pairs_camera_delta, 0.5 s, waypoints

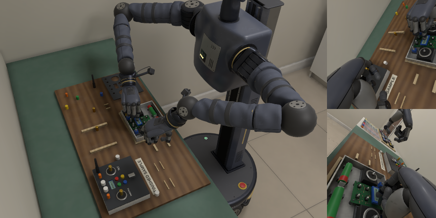R -112 38 1357, 5 90 42, 18 41 -89, 0, tips 21 44 80, 17 49 125, 6 44 74, -10 40 66, -23 38 59. L -25 114 1148, -1 72 69, 98 13 -12, 15, tips 17 -25 106, 17 -68 108, 6 -44 74, -10 -40 66, -21 -39 60. Base. Camera 1018, 1 -72 -69

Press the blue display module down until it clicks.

R: position x=-1 y=+14 z=+22 rotation rx=+1.0 ry=+0.1 rz=-0.1 thumb thumb_x=+0 thumb_y=+0 thumb_z=+0 index index_x=+0 index_y=-3 index_z=-1 middle middle_x=+0 middle_y=+0 middle_z=+0 ring ring_x=+0 ring_y=+0 ring_z=+0 little little_x=+0 little_y=+0 little_z=+0 | L: position x=-1 y=+2 z=+0 rotation rx=+0.1 ry=+0.1 rz=-0.1 grip=-1 thumb thumb_x=+0 thumb_y=+0 thumb_z=+0 index index_x=+0 index_y=+1 index_z=+0 middle middle_x=+0 middle_y=+0 middle_z=+0 ring ring_x=+0 ring_y=+0 ring_z=+0 little little_x=+0 little_y=+0 little_z=+0
